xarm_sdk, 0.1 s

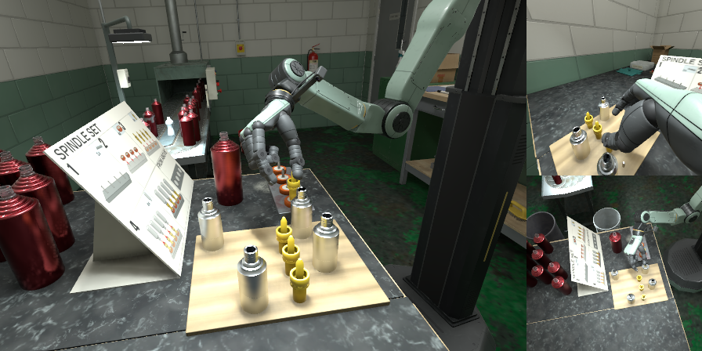R 672 227 167, -9 62 -78, 93 34 16, 27, tips 20 24 149, 20 88 150, 7 52 90, -13 48 79. Base. Camera 849 704 391, -25 -88 -41, -96 29 -4
arm.set_servo_cartesian([672.2, 226.7, 166.6, 168.5, -37.3, 117.1])
arm.set_gripper_position(199)
arm.move_thumb(19.5, 23.9, 148.7)
arm.move_index(20.1, 87.9, 150.4)
arm.move_middle(7.5, 52.1, 89.7)
arm.move_ring(-13.4, 48.2, 79.3)
base.move(0.0, 0.0, 0.0)

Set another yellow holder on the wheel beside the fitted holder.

arm.set_servo_cartesian([692.1, 265.7, 144.1, 168.5, -39.5, 117.2])
arm.set_gripper_position(204)
arm.move_thumb(19.6, 24.2, 148.7)
arm.move_index(19.9, 87.9, 150.3)
arm.move_middle(7.4, 52.1, 89.8)
arm.move_ring(-13.4, 48.2, 79.2)
base.move(-0.2, 0.0, 0.0)
